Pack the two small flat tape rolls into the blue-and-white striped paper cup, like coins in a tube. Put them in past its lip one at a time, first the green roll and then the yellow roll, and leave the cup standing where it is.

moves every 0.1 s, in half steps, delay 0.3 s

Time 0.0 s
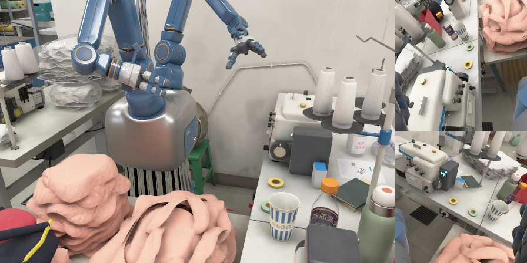C524 R471569490593536508515485402115t500428616i515570617m485570617e434498541 L547573586505545411411542516114t500572616i515429617m485429617e491502664

hold
R507506492t500505500i500494500m500494500
R518518480t500511500i500488500m500488500
R534532468t500511500i500489500m500489500
R546542459t500510499i500490499m500490499
R558550457501506504500t500510499i500490499m500490499
R567554459504516507500t500502500i500499500m500499500
R572554466505524513500t500512501i500491501m500491501
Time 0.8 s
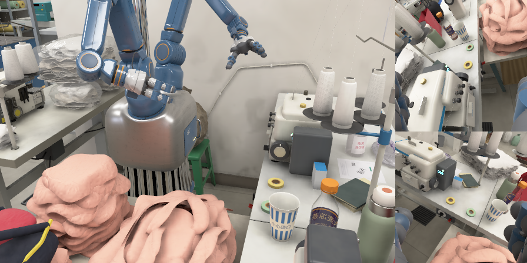C524 R478576483593536509515485402096t500440616i515558618m485558618e433501532 L547573586505545411411542516114t500572616i515429617m485429617e491502664

R575554469506528517500t500504500i500497500m500497500
R576554473506532517500t500507500i500494500m500494500
R577556477506534517500t500515498i500487499m500487499
R576556481506534519500t500502500i500498500m500498500
R575558486508532519500t500496500i500503500m500503500
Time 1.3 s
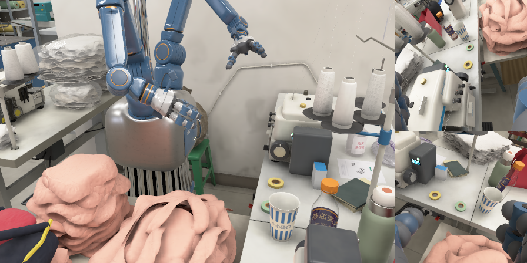C524 R497591474588547492496491401079t500449616i515550618m485550618e436504523 L547573586505545411411542516114t500572616i515429617m485429617e491502664

R573556488508532517500
R570556491505530515500
R562554494505528515500
R556552496507526515500e571522478
R553550497507524515500e588518491
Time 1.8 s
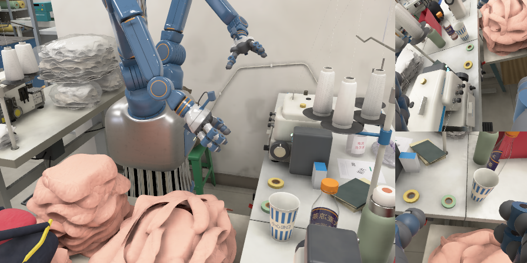C524 R518606469574561471468494405078t500449616i515550618m485550618e444510513 L547573586505545411411542516114t500572616i515429617m485429617e491502664

R547546498505522513500e596514510
R536538496503518512500e600510527
R532530497502516508500e599510540
R530528497502514508500e593514543
R534536497504516509500e599524548
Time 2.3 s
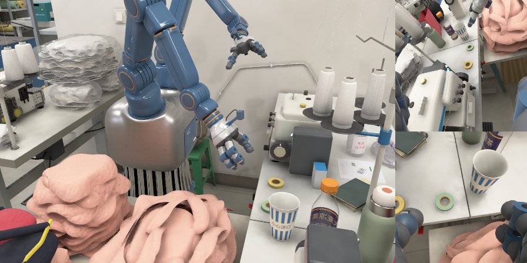C524 R531620469559571462450494413080t500449616i515550618m485550618e467514512 L548574586505545411411542516114t500572616i515429617m485429617e491502664

R546554496505522513500e622546561
R556570496505528515500e632568569
R558578495506532517500e620584562
R550578495506530517500e593586543
R540574495505524513500e566580522
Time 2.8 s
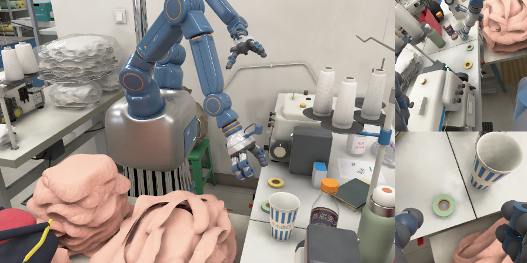C524 R543633467543578455435492424080t500449616i515551618m485551618e497525526 L547573586505545411411542516114t500572616i515429617m485429617e491502664

R529564494504516507500e544568507
R520546496501508504500
R512530497
hold
R500504500
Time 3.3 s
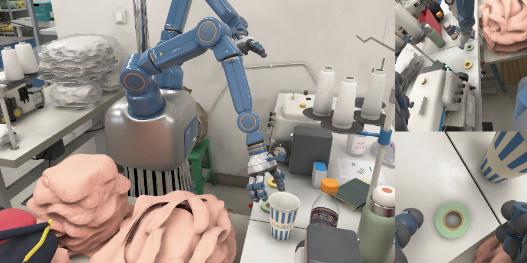C524 R553651466525584452423487437080t500448616i515551618m485551618e514544532 L548573586505545411411542516114t500572616i515429617m485429617e491501664

hold
hold
R498516500t500503500i500497500m500497500
R498532500t500508500i500491500m500491500
R498534500t500511500i500489500m500489500
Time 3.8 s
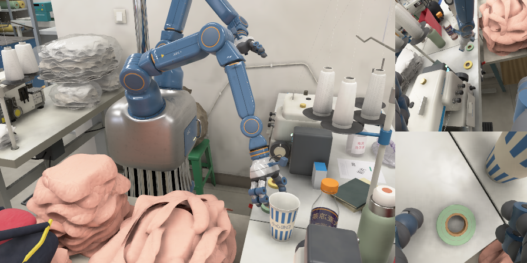C524 R554653465525584451423487437080t500448616i515551618m485551618e515546532 L548573586505545411411542516114t500572616i515429617m485429617e491501664

R498526502t500511500i500489500m500489500
R500514502t500511500i500488500m500488500
R500506500t500512500i500488500m500488500
Rt500503499i500498499m500498499e502506502
R496504499500500502500t500506499i500496499m500496499
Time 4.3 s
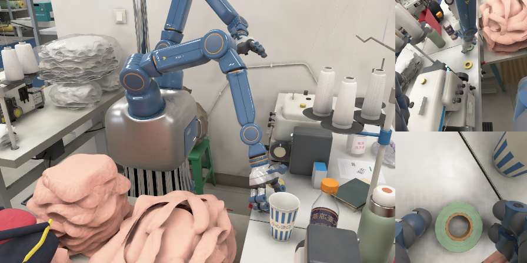C524 R554659466526584451423487437057t500460616i515539618m485539618e517552532 L547573586505545411411542516114t500572616i515429617m485429617e491501664

R496504499t500507497i500495498m500495498
Rt500508498m500494499
hold
Rt500505499m500494499
R498500498
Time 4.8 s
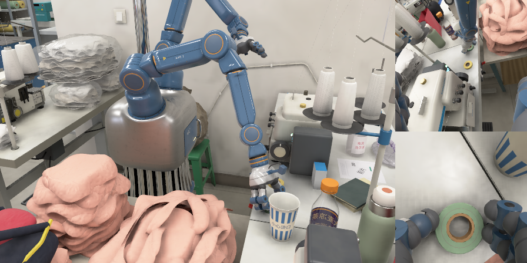C524 R554660466526584452423488437044t500466615i515531616m485534617e517552532 L547573586505545411411542516114t500572616i515429617m485429617e491502664

R498490498t500504499m500494499
R498476498t500503500i500500501m500495499
R498456500500498500500i500501501m501494499
R496438501500496500500
R493422497500492500500
R490414494500490500500i500499500
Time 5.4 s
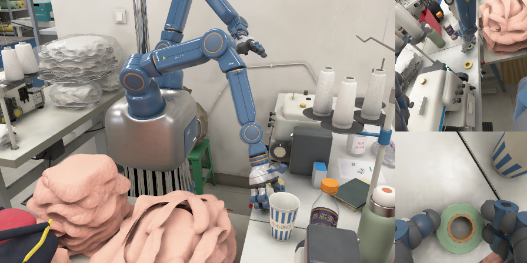C524 R554656466525584452423487437043t500467616i515529616m484535618e515547532 L548573586505545411411542516114t500572616i515429617m485429617e491502664

R490410484500488500500
R492414471500488500500e421436446
R493428450500488500500e415460422
R499442433500488500500e420486415
R507460419500488500500e436514412
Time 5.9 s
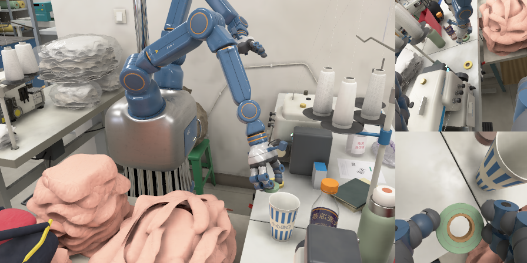C524 R552634463530584454429487430043t500467616i515529617m484534618e500529525 L548573586505545411411542516114t500572616i515429617m485429617e491502664

R514478415500488500500e451534419
R515496421500492500500e471548433
R513510438502494500500e487550450
R510516461
R505518478i500501500m502494499
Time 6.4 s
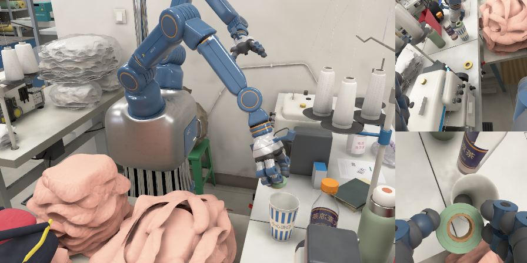C524 R553623443534584457437487423042t500467616i515529617m484534618e485533503 L547573586505545411411542516114t500572616i515429617m485429617e491502664

R503512493
hold
R500500500
hold
R500502500
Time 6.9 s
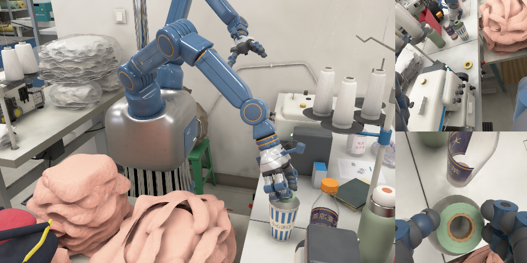C524 R555627435535584459439487422043t500467616i515529617m485534618e485540499 L548573586505545411411542516114t500572616i515429617m485429617e491502664

R500506502
R500512502
R500512502
R500508500
hold
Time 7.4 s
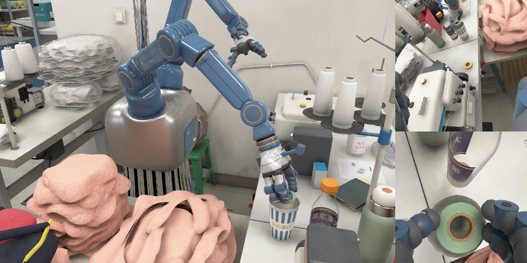C524 R555628436535584459439487422043t500467616i515530617m485534618e485540498 L547573586505545411411542516114t500572616i515429617m485429617e491502664

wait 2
R498502500t500502500m501497499
Rt500501500m500499500
Rt500499500i500501500m500501500
Rt500498500i500502500m500502500
Rt500497500i500503500m500502500
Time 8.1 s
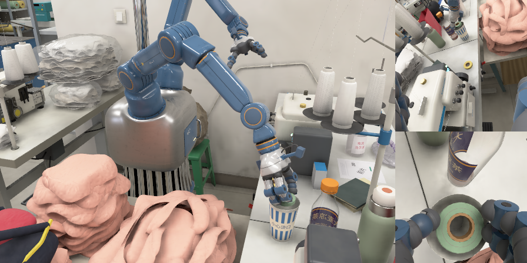C524 R555630436535584459439487422043t500466616i515530617m485534618e486541498 L547573586505545411411542516114t500572616i515429617m485429617e491502664

Rt500497500i500504500m500503500
Rt500492499i500510500m500508499
R500498500t500487499i500515500m500512499
R500494500t500486499i500516500m500513499
R500486502t500490500
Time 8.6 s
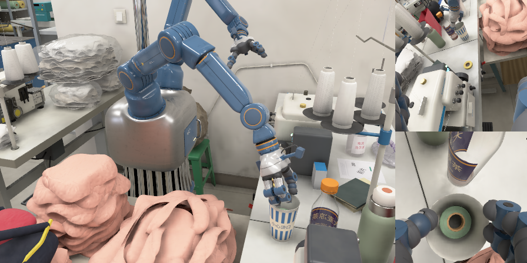C524 R555630436535584459439487422049t500463616i515533617m485537618e486541498 L547573586505545411411542516114t500572616i515429617m485429617e491502664

R500478508t500494500i500508500
R502472518
R504474544500494500500m500501500
R505478571500490500500
R505492589500488500500
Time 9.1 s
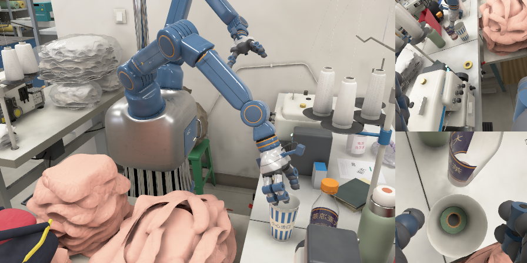C524 R555626437535584459439487422078t500449616i515549617m485550617e485538500 L547573586505545411411542516114t500572616i515429617m485429617e491502664

R505508597500484500500
R503520600500484500500
R503526598500484500500
R505532597500484500500
R507538595500484500500
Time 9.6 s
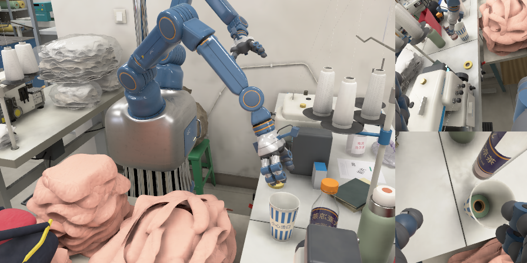C524 R557625458540584463448487416080t500448616i515550617m485551617e487527512 L547573586505545411411542516114t500572616i515429617m485429617e491502664

R508542592500484500500e562508585
R509546588500484500500e556518576
R512554581500484500500e557530571
R516560574500484502500
R523560556500488502500
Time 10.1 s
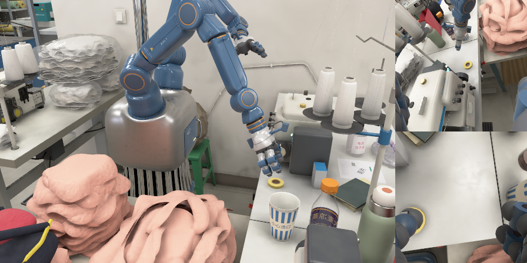C524 R559634484545584469461487409080t500448616i515550617m485551617e503527534 L548573586505545411411542516114t500572616i515429617m485429617e491502664

R525556538500492500500
R522542516
R517528502
R508514500
R502504500
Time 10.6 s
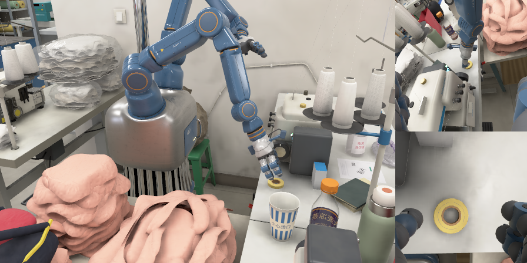C524 R564650499548584474471487405080t500448616i515550617m485551617e515539545 L548574586505545411411542516114t500572616i515429617m485429617e491501664

hold
hold
R500516500t500506500i500494500m500494500
R498532500t500512500i500488500m500489500
R498534498t500512500i500488500m500488500
R500526500t500512500i500488500m500488500
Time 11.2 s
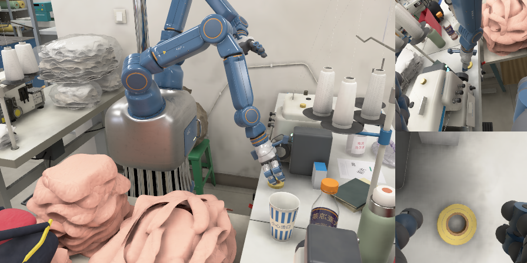C524 R566653499548584474471487405080t500448616i515550617m485551617e517542545 L547573586505545411411542516114t500572616i515429617m485429617e491501664

R498514500t500512500i500488500m500488500
R498506500i500491500
Rt500503500i500498500m500498500
Rt500504499i500497499m500497499
Rt500506498i500497499m500495499
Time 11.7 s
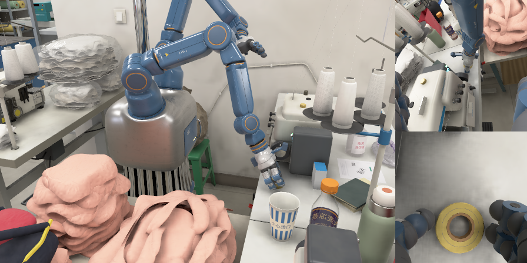C524 R566660499548584475471488405049t500464616i515535617m485535617e519547546 L547573586505545411411542516114t500572616i515429617m485429617e491501664

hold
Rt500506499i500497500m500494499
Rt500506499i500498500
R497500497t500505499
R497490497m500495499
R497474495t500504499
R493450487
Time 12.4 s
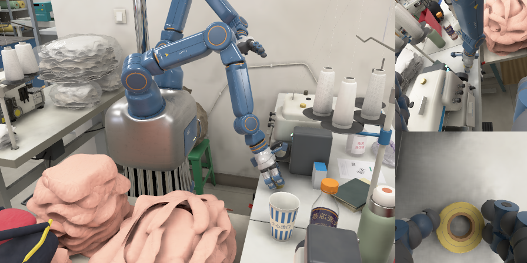C524 R566660499548584475471488405043t500467615i515529617m485534617e519547546 L547573586505545411411542516114t500572616i515429617m485429617e491501664

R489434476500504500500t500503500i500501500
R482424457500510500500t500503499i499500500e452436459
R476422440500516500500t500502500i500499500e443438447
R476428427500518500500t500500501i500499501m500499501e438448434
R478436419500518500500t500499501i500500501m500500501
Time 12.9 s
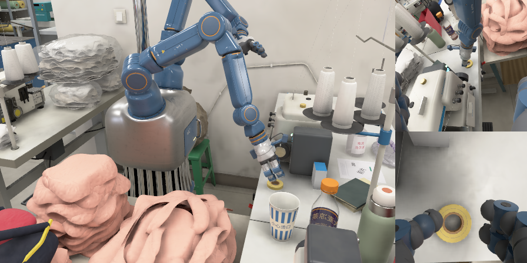C524 R563646494547584473468487406037t500470615i515529617m484530617e512535541 L547573586505545411411542516114t500572616i515429617m485429617e491502664

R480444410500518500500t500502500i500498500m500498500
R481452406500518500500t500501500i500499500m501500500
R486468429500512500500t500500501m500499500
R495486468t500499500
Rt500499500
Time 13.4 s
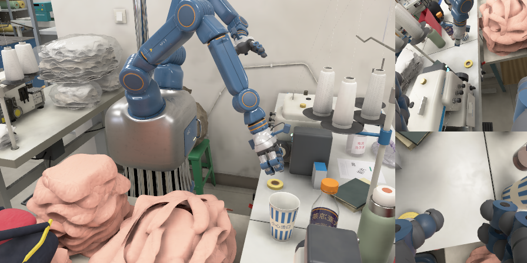C524 R557629471542584465452487413035t500471615i515528617m485529617e494525521 L548573586505545411411542516114t500572616i515429617m485429617e491502664

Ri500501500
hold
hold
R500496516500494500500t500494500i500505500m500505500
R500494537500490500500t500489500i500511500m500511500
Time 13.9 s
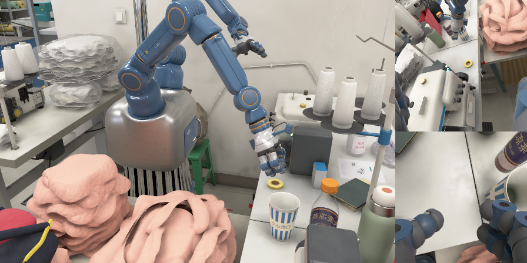C524 R557628467541584464451487414036t500470616i515528617m485529617e491526517 L547573586505545411411542516114t500572616i515429617m485429617e491502664

R498506558500484500500t500484500i500516500m500516500
R499524572500480500500t500482500i500519500m500518500
R503540579500478500500i500514500m500514500
R505548581500480500500
R512558573500488500500e563536572
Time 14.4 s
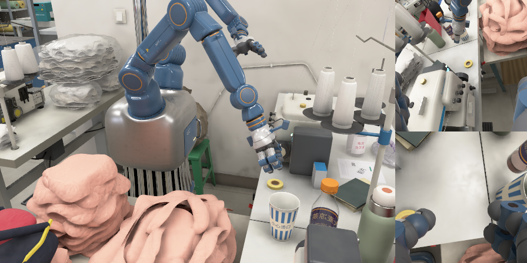C524 R557630478545584469461487409063t500456616i515542618m485542618e495523525 L547573586505545411411542516114t500572616i515429617m485429617e491502664

R518566562e563550564
R524566542
R526558525
R523544509
R517528502
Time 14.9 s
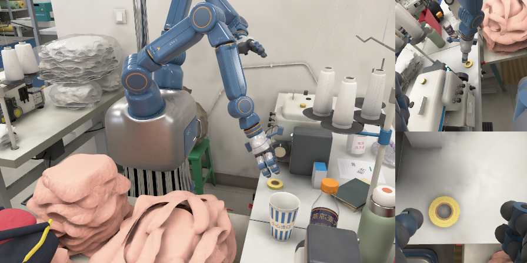C524 R561646496548584474470487405079t500448616i515550617m485550618e511534543 L548573586505545411411542516114t500572616i515429617m485429617e491502664

R506512499500498500500
R502502500
hold
hold
R498518500t500503500i500497500m500497500
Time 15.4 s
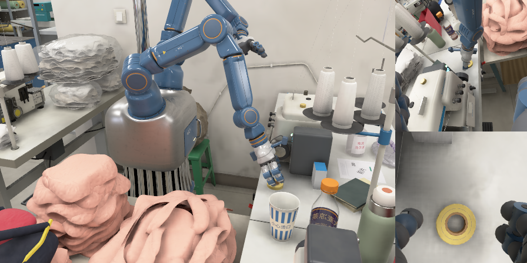C524 R565653497548584474471487405080t500448616i515550617m485550618e516541544 L547573586505545411411542516114t500572616i515429617m485429617e491502664

R498534500t500509500i500492500m500492500
R500534500t500512500i500488500m500488500
R500524500t500512500i500488500m500488500
R498514500t500512500i500488500m500488500
R498506500t500512500i500488500m500488500
Rt500502500i500498500m500498500
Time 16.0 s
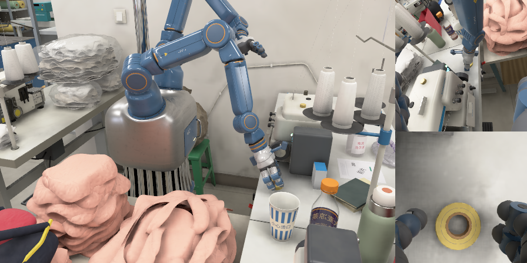C524 R565659497548584474471487405064t500456616i515543618m485543618e519547545 L548574586505545411411542516114t500572616i515429617m485429617e491502664

Rt500505499i500496499m500496499
Rt500506498i500496498m500495498
hold
Rt500506498i500496499m500494498
Rm500494499
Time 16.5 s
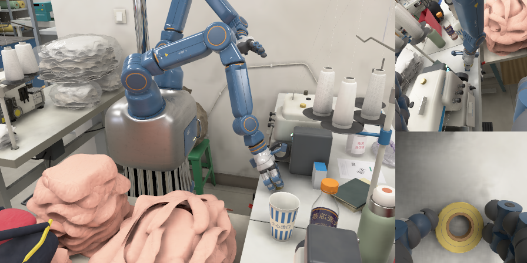C524 R565660498548584475471488405046t500465616i515533617m485534618e519547545 L547573586505545411411542516114t500572616i515429617m485429617e491502664

R498500498t500505499i500499500m500495499
R497488497t500504499
R497472495t500503500i500501501m501496499
R498450490500502500500m501495499
R498434480500506500500
